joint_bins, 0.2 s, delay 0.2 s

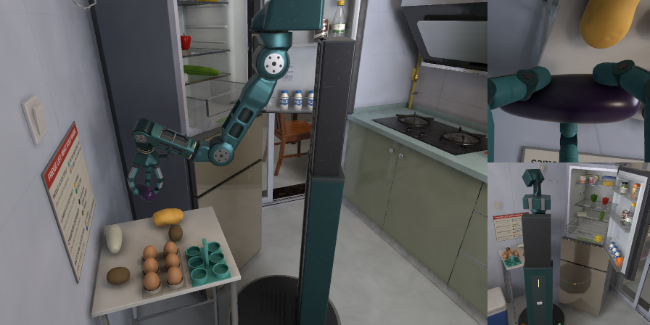R joints -16 25 93 -32 -106 -103, 527 90 960, 8 18 -98, -32 93 15, 50, tips 0 -28 151, 29 17 152, -33 19 152. Torso joints 767. Base. Camera 16 1031 1529, 14 -90 -42, -99 -14 -2

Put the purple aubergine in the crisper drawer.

136 128 156 120 123 82 60 128 128 128 128 128 128 128 128 128 128 128 128 128
